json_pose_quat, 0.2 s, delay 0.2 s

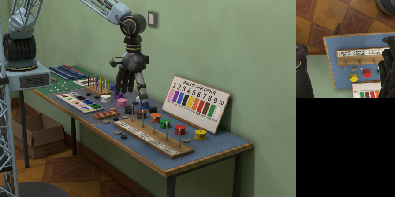R 357 -644 299, 0 0 -100, 0 100 0, 152, tips 0 -92 176, 30 90 178, 0 90 178, -30 90 178. Base. Camera -384 -2140 821, 45 84 -31, 88 -47 1
{"arm": {"position": [0.357, -0.644, 0.299], "rotation": [0.000, 0.000, 1.000, 0.000], "gripper": 0.152, "thumb": [0.000, -0.092, 0.176], "index": [0.030, 0.090, 0.178], "middle": [0.000, 0.090, 0.178], "ring": [-0.030, 0.090, 0.178]}, "base": [0.000, 0.000, 0.000]}

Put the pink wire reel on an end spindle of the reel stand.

{"arm": {"position": [0.366, -0.621, 0.292], "gripper": 0.150, "thumb": [0.000, -0.086, 0.176], "index": [0.030, 0.084, 0.178], "middle": [0.000, 0.084, 0.178], "ring": [-0.030, 0.084, 0.178]}}
